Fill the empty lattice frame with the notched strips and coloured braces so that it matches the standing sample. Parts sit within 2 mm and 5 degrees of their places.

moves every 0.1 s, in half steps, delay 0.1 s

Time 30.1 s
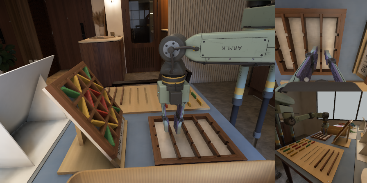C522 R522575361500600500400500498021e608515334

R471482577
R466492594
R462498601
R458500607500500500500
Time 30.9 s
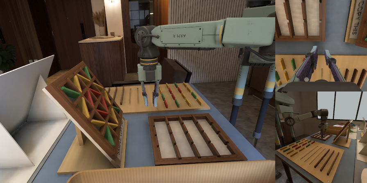C522 R506570399501600500400501498021e579509346

R445500601
R445500597
R442500596
R440500592
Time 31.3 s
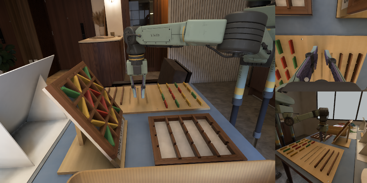C522 R495570421501600500400501498021e561509359

R438500592
R441504585
R446508578
R457514557
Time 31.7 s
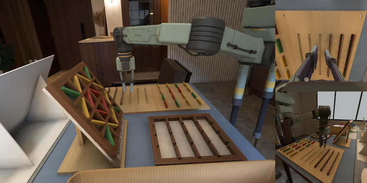C522 R482571441501600500400501498021e546510378

R466518545
R478520526
R486520512
R493516504
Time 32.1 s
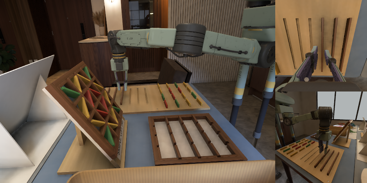C522 R474575452501600500400501498021e539514389

R498510501
R500504500
hold
hold
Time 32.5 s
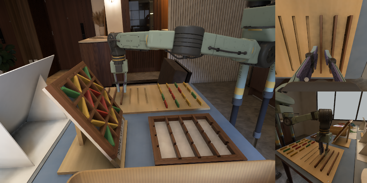C522 R474577452500600500400500498021e539515389

R502514499
R502528499
R500528500
R500516500500500500479
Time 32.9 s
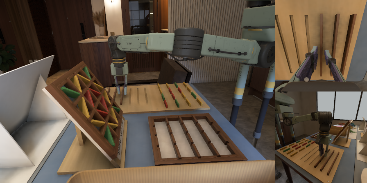C522 R474580452500600500400500498021e539516389

R501508502
hold
R500502500
hold
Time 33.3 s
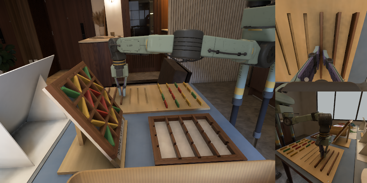C522 R474582452500600500400500498008e539517389

hold
hold
hold
R500476500
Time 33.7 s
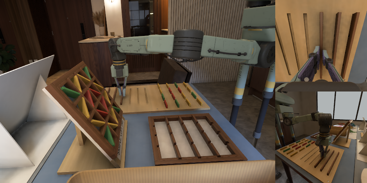C522 R474582452500600500400500498007e539517389

R501452497500498500500
R508440486500488500500
R518446471500478500500
R530460448500470500500
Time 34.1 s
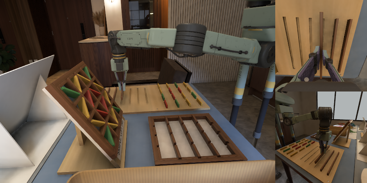C522 R475573450500600500400500492007e540513388

R541474428500466500500
R549488414499466498500
R552498410501466497500
R553500409501466497500
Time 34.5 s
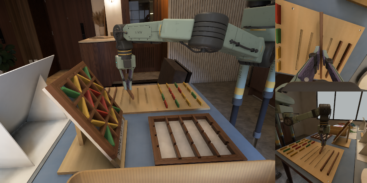C522 R484568434499600500405499469007e549508375

R553500409499466498500
R552500410499466498500
R552502410501466497500
R553500409502466499500
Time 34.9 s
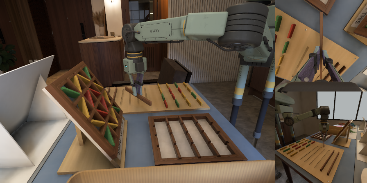C522 R496568415500600500416500445007e563505359

R553500412500466500500
R553500409499466498500
R552500410499466498500
R552500410499466498500e578524455
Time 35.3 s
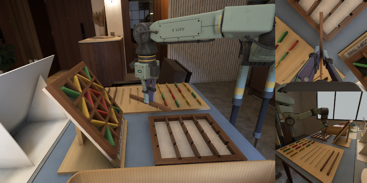C522 R507568395500600500433500426007e581503347

R553500409499466498500e577532458
R552502410499466498500
R553500409499466498500
R552500410500466500500
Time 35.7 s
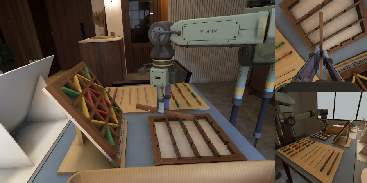C522 R518568376500600500454500411007e598506338

R552500410500466500500
R549504414499466498500
R546508420499466498500
R537512437499466498500
